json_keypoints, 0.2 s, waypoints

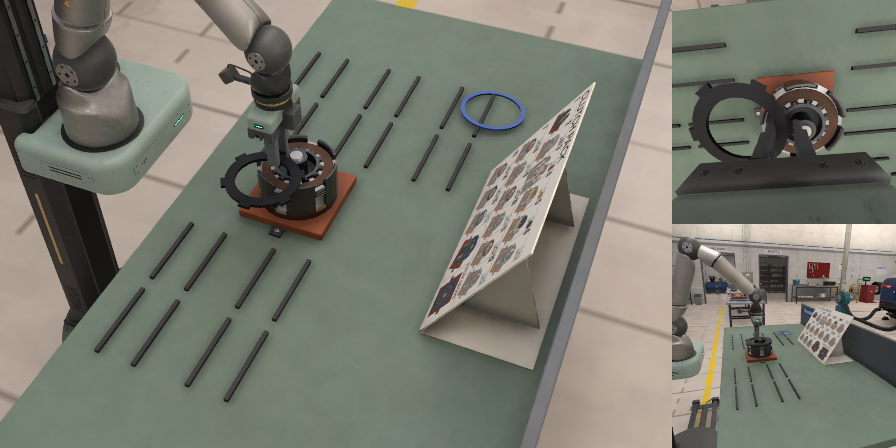R 450 -30 137, 0 1 -100, 1 100 1, 25. Base. Camera 1011 -1057 1178, -28 63 -73, 92 39 -1
{"arm": {"points": [449.4, -31.4, 257.2, 449.5, -52.4, 136.9, 450.2, -7.6, 137.4]}, "base": [0.0, 0.0, 0.000]}

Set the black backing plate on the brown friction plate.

{"arm": {"points": [460.9, 20.4, 259.2, 461.1, 3.0, 139.1, 461.6, 38.8, 139.3]}}
